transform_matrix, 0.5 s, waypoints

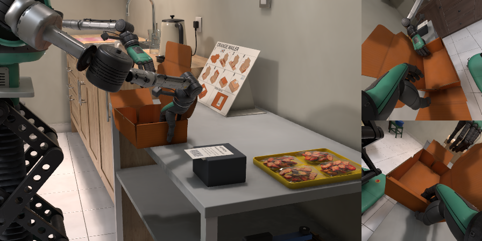R 478 -95 797, -10 1 -100, -8 100 1, 25, tips 16 28 124, 22 68 125, 5 68 125, -13 68 121, -27 65 109. L 449 170 935, -1 3 -100, -36 93 4, 58, tips 15 -10 124, 21 -83 125, 4 -83 125, -12 -83 121, -27 -86 109. Base. Camera 35 -1487 1249, 32 91 -26, 94 -33 0
right matrix: -0.992 -0.083 -0.099 0.478 -0.084 0.996 0.006 -0.095 0.098 0.014 -0.995 0.797; gripper: 0.025; thumb: 0.016 0.028 0.124; index: 0.022 0.068 0.125; middle: 0.005 0.068 0.125; ring: -0.013 0.068 0.121; little: -0.027 0.065 0.109
left matrix: -0.934 -0.357 -0.012 0.449 -0.358 0.933 0.033 0.170 -0.001 0.036 -0.999 0.935; gripper: 0.058; thumb: 0.015 -0.010 0.124; index: 0.021 -0.083 0.125; middle: 0.004 -0.083 0.125; ring: -0.012 -0.083 0.121; little: -0.027 -0.086 0.109
base: 0.000 0.000 0.000

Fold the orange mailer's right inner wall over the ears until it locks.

right matrix: -0.991 -0.084 -0.104 0.477 -0.089 0.995 0.042 -0.097 0.100 0.051 -0.994 0.793; gripper: 0.007; thumb: 0.018 0.058 0.113; index: 0.021 0.052 0.121; middle: 0.004 0.061 0.123; ring: -0.013 0.061 0.120
left ring: -0.012 -0.084 0.121
